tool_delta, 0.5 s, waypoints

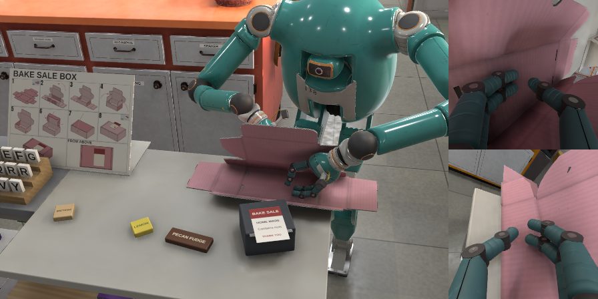R 169 788 1119, 63 48 -61, -27 -60 -75, 10, tips 0 -16 146, 12 14 147, -12 10 145. L 154 812 1027, -67 70 25, -66 -71 25, 13, tips 0 15 145, 12 -15 147, -12 -15 147. Base. Camera 1600, -3 55 83, 100 5 0

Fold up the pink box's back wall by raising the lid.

R500471469501500501507t500500500i500500500m500514505 L497489507500499499513t500500500i500488503m500487502 B500500500
